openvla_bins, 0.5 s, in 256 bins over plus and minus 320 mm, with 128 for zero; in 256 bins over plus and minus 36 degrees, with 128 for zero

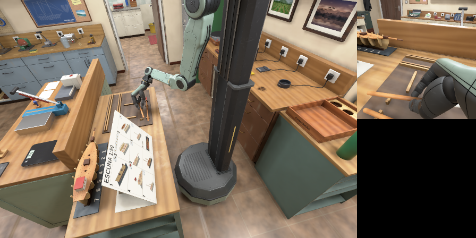R -284 -90 1190, 16 97 20, -98 18 -9, 0, tips 19 44 148, 23 67 150, 8 53 80, -14 49 72. Base. Camera 796, -7 -73 -68

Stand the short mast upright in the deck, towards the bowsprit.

128 125 125 128 128 128 1 128 128 128 128 128 128 128 129 127 128 129 127 128 128 128
